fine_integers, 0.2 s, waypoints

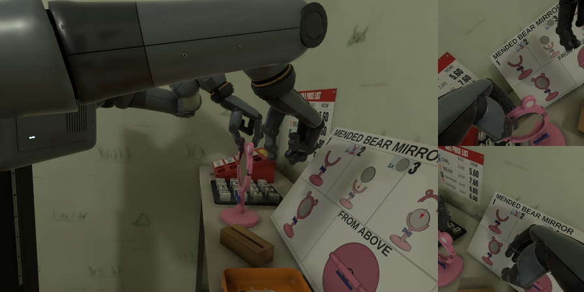R 616 -25 222, -13 30 -95, 91 41 0, 20, tips 17 29 123, 25 65 125, 6 65 125, -13 40 66. L 536 154 201, 6 0 -100, -95 -30 -6, 5, tips 17 -36 122, 24 -58 124, 6 -57 124, -14 -43 56. Base. Camera 577 -504 309, -16 97 -17, 98 18 7
61639,-2503,22240,-15545,-23946,-2656,1999,1653,2870,12346,2517,6523,12469,560,6516,12485,-1310,4007,6619,53617,15415,20059,-25051,18389,-799,538,1705,-3560,12190,2447,-5771,12418,560,-5726,12386,-1358,-4306,5619,0,0,0

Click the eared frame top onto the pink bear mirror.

61590,-2483,22236,-15670,-23964,-2587,1939,1663,2898,12346,2532,6527,12468,560,6465,12392,-1328,3981,6587,53610,15460,18604,-24883,18600,-936,0,2152,-6775,10576,2249,-3880,11566,560,-4097,11496,-1348,-4310,5611,-8,3,-3
